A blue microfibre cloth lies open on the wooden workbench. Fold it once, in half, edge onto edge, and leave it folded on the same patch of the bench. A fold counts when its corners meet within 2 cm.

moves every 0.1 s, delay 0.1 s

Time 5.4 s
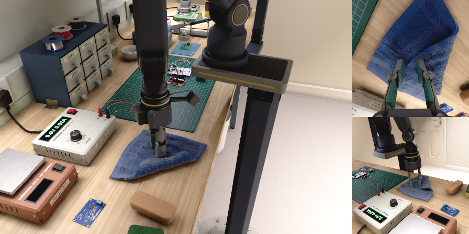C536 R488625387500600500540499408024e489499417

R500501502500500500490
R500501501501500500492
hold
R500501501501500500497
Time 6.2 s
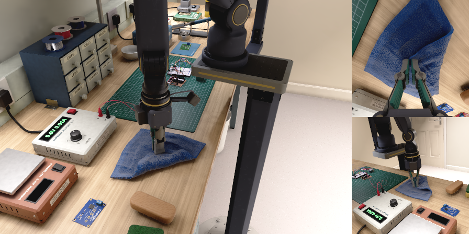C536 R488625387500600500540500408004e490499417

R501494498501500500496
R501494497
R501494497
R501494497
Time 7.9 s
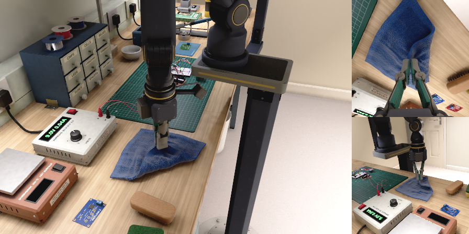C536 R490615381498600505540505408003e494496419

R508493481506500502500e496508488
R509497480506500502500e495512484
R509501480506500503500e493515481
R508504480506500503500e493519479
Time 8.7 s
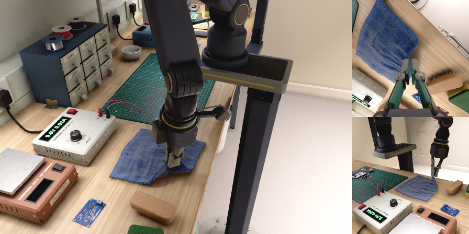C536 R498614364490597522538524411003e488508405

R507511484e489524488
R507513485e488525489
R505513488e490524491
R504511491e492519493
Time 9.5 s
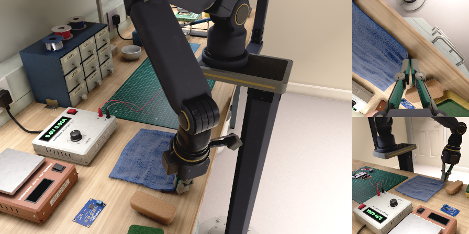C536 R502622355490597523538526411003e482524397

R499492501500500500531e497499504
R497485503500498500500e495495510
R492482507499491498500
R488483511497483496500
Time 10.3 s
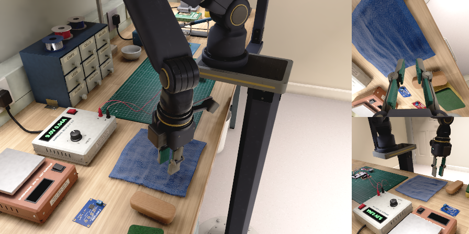C536 R493611363491599513566516427027e475516414

R463491534496478495500e484497559
R463493535496480495500
R466496532497484496500
R471498527498487497500
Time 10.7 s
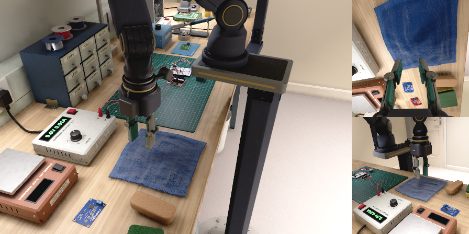C536 R478607377497600503588505453034e468514440

R478499521499490498500
R485499514499494499500e497506521
R492500507499497500500e498505511
R497500503500499500500
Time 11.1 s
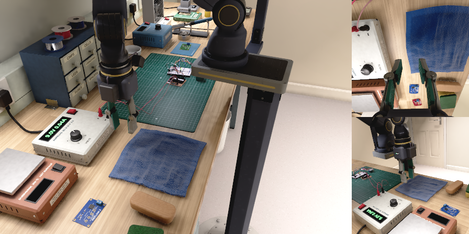C536 R468606387500600500594500467034e466516454

hold
hold
R500507500
R500515500
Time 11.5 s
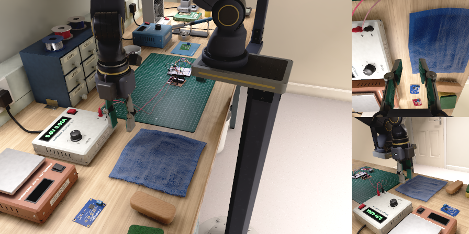C536 R467606388500600500595500468034e466517455

R499524500
R499529500
R500530500
R500528501e491518494
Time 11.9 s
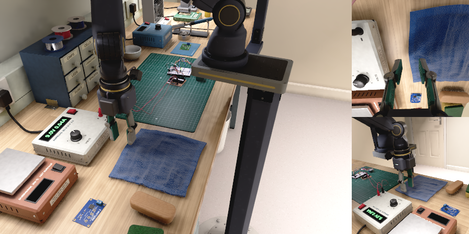C536 R467618388500600500595500468034e463521452

R500522501
R500515500
R500507500
hold
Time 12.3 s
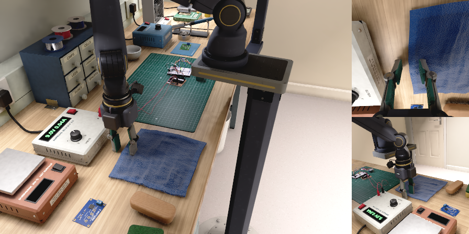C536 R467626388500600500595500468034e460527449

hold
R499502500500500500472
R499501500
hold
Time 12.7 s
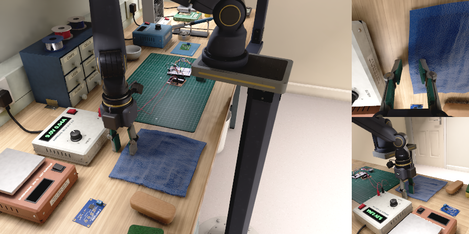C536 R467626388501600500595499468034e460527450

hold
hold
hold
hold
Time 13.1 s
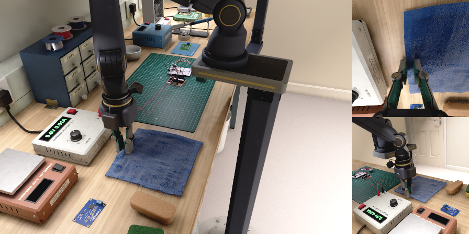C536 R467625388501600500595499468008e460527450

hold
R502499500502500504500
R505496499503500508497
R509493497504500512500
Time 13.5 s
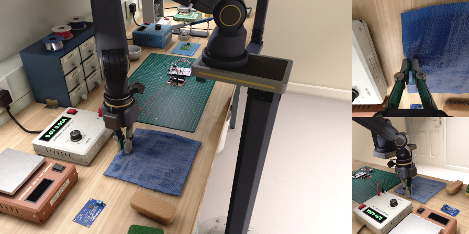C536 R467625388497600502595503468005e461526448

R512492496505500514500
R514492495505500516507
R516492494506500516500
R518494494506501517500e514496457
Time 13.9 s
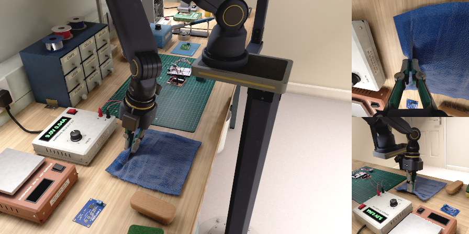C536 R473622386475596508591526469004e466519436

R519497493506501517500
R521498492505500515500
R522499492504500513500
R524499492
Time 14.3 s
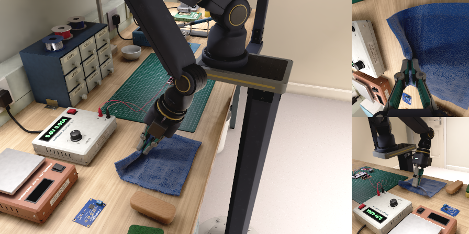C536 R482620382453587516582550471005e472518416

R524498492
R524497492500501498500e502509489
R523498492499501497500e495514494
R522499492499500496500e496512494
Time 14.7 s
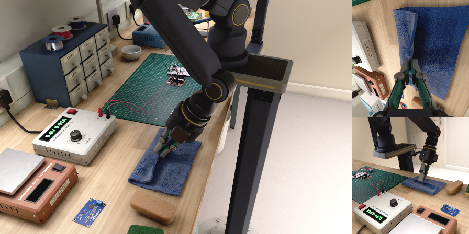C536 R492619379451585517580552471005e477521405

R522500492499500496500e497513493
R522502492499500496500e496517492
R521505493499500496500e498516491
R518506494499500497500e500513491
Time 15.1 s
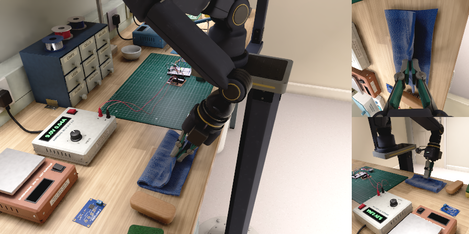C536 R502620375456588516583547470005e475527402

R514505495499500497500e500512493
R507503498e499508497
hold
R500500500
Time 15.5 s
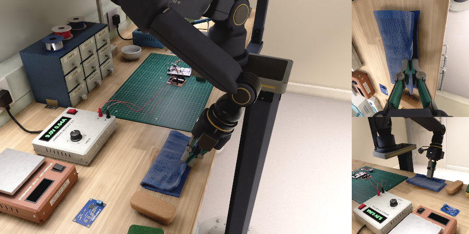C536 R507621374459590515585544470005e475532399

hold
R500500500500500500532
hold
hold
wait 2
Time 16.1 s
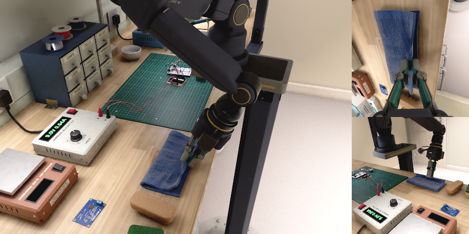C536 R507621374459590515585544470010e475532399

hold
hold
hold
hold
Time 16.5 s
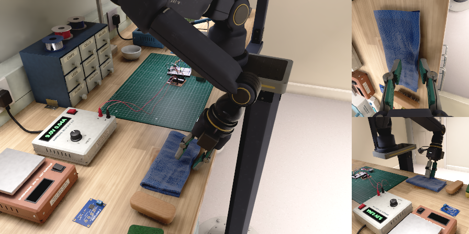C536 R507621374459590515585544470037e475532399

hold
R500499500
R502494499499500499500
R504488497499500497500
R505485497499500496500
R506484497499500497500
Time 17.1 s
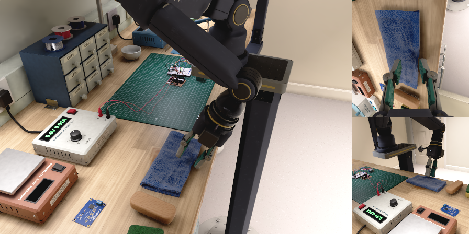C536 R508619373461591514586542470037e475530400

R506484496499500497500
R505484495499500496500e497494508
R504484495499500496500e497495508
R504484495499501497500e499494506
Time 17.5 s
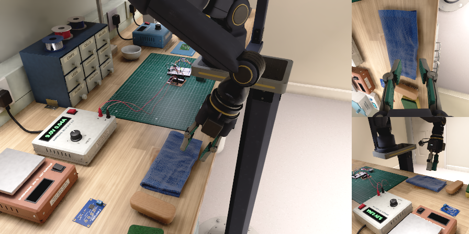C536 R510612371466593512588536469037e475526404

R505484494499500497500e500494505
R505485493499500497500
R504485493498500497500
R504485494499500497500
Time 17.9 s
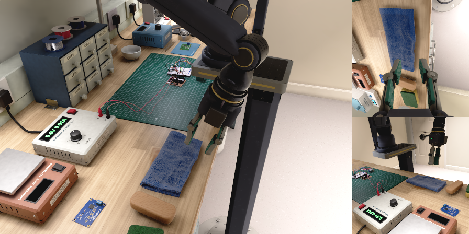C536 R512604369471595511589531468037e474524406

R503485494499500497500
R503487494499500498500
R502493496
R501498499
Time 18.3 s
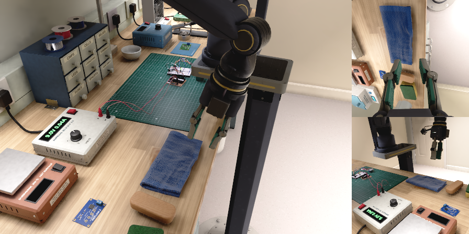C536 R513598366475596509591527467037e475521408

hold
hold
hold
hold
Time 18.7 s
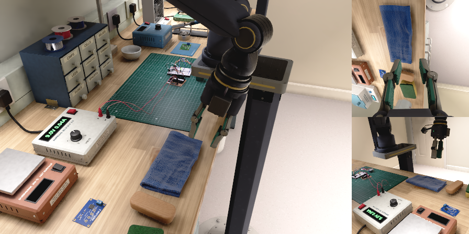C536 R514597366475596509591527467037e475521408

hold
hold
hold
hold
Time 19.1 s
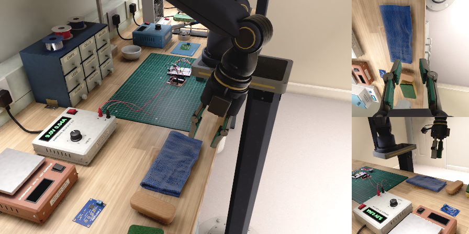C536 R514597366474596509591527467037e475521408

done
